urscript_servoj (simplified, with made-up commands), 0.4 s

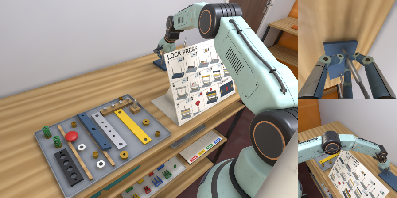R joints 23 62 51 3 37 -2, 714 -311 66, 39 -17 -91, 84 -35 42, 6, tips 0 -9 145, 8 7 147, -11 8 147. Torso joints 309. Base. Camera -29 428 612, 57 -52 -64, -61 -79 9
servoj([0.4032, 1.0786, 0.8899, 0.0499, 0.6512, -0.0314])
rq_move(245)
set_thumb([0.000, -0.009, 0.145])
set_index([0.008, 0.007, 0.147])
set_middle([-0.011, 0.008, 0.147])
set_torso([0.309])
set_base([0.000, 0.000, 0.0000])

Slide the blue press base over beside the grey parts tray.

servoj([0.3962, 1.0604, 0.9221, 0.0500, 0.6394, -0.0262])
rq_move(207)
set_thumb([-0.001, 0.011, 0.132])
set_index([-0.023, -0.013, 0.118])
set_middle([0.023, -0.013, 0.116])
set_base([0.000, 0.000, 0.0004])
